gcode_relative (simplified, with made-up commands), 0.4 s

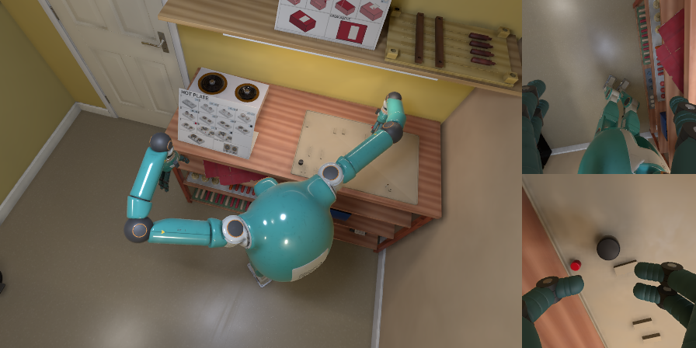R 225 -777 950, -1 -1 -100, -50 87 0, 47, tips 0 -33 130, 12 31 131, -12 31 131. L 359 318 1192, 0 0 -100, 47 -88 0, 126, tips 0 75 145, 12 -74 147, -12 -74 147. Base. Camera -301 338 2313, 38 -26 -89, -50 -86 3

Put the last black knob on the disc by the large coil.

M100 (base) -11.2 -10.2 0.0
